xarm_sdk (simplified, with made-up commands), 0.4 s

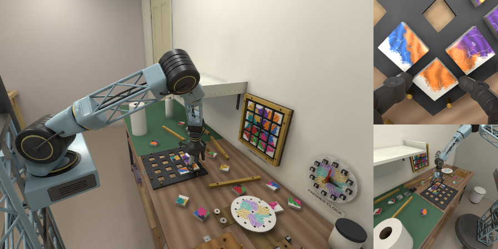R 712 22 1009, 0 1 -100, 82 57 0, 71, tips 0 -49 176, 30 100 175, 0 46 178, -30 98 175. Base. Camera 120 -751 1734, 52 75 -42, 83 -56 1
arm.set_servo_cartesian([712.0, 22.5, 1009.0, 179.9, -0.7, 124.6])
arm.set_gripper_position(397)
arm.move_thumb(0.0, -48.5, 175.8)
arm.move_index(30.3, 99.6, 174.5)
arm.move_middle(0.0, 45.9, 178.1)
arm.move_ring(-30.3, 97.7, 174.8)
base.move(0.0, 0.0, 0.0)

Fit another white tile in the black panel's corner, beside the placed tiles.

arm.set_servo_cartesian([712.3, 21.6, 1005.1, 179.8, -0.6, 124.6])
arm.set_gripper_position(403)
arm.move_thumb(0.0, -49.6, 175.8)
arm.move_index(30.3, 99.3, 174.7)
arm.move_middle(0.0, 47.1, 178.2)
arm.move_ring(-30.3, 97.8, 174.7)
